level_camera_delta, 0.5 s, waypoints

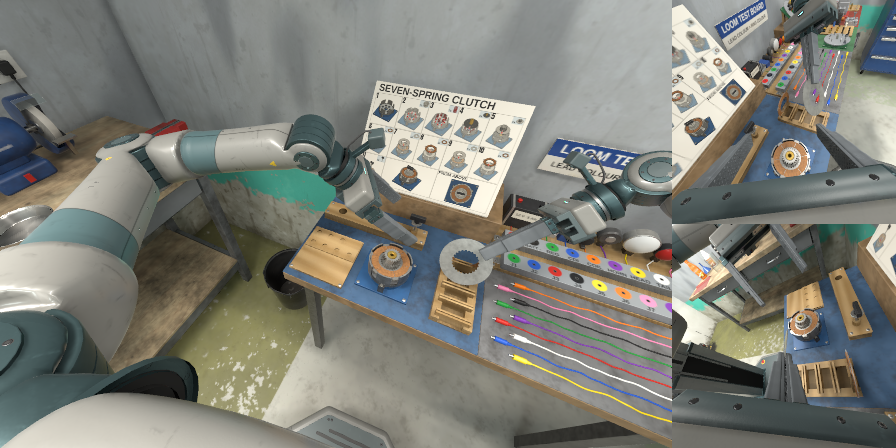R 306 429 317, -74 67 -5, 45 55 71, 1. L 141 408 395, 70 71 6, 9 0 -100, 117. Base. Camera 633, 0 74 68, 100 0 0

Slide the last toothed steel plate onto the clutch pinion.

R448499554448518545499 L500500500500500500500 B500500500
